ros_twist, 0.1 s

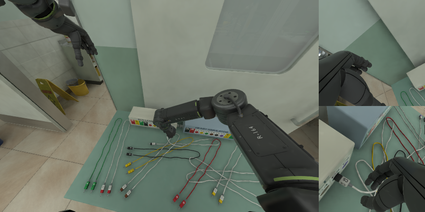R 496 -48 86, 23 27 -94, -19 -93 -31, 19, tips 12 23 104, 20 54 105, 5 55 105, -9 34 53, -18 33 48. L 512 249 552, 0 0 -100, -100 0 0, 81, tips 13 10 103, 18 -89 104, 3 -90 105, -11 -90 102, -24 -88 86. Base. Camera 135 1 694, 70 0 -71, 1 -100 0

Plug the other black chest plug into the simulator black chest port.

right_twist: {linear: {x: -0.012, y: 0.009, z: 0.010}, angular: {x: 0.00, y: 0.00, z: 0.00}}
right_gripper: {position: 0.019}
right_thumb: {thumb_x: 0.000, thumb_y: 0.000, thumb_z: 0.000}
right_index: {index_x: 0.000, index_y: 0.000, index_z: 0.000}
right_middle: {middle_x: 0.000, middle_y: 0.000, middle_z: 0.000}
right_ring: {ring_x: 0.000, ring_y: 0.000, ring_z: 0.000}
right_little: {little_x: 0.000, little_y: 0.000, little_z: 0.000}
left_twist: {linear: {x: -0.001, y: 0.004, z: -0.001}, angular: {x: 0.00, y: 0.00, z: 0.00}}
left_gripper: {position: 0.081}
left_thumb: {thumb_x: 0.000, thumb_y: 0.000, thumb_z: 0.000}
left_index: {index_x: 0.000, index_y: 0.000, index_z: 0.000}
left_middle: {middle_x: 0.000, middle_y: 0.000, middle_z: 0.000}
left_ring: {ring_x: 0.000, ring_y: 0.000, ring_z: 0.000}
left_little: {little_x: 0.000, little_y: 0.000, little_z: 0.000}
cmd_vel: {linear: {x: 0.000, y: 0.000}, angular: {z: 0.00}}
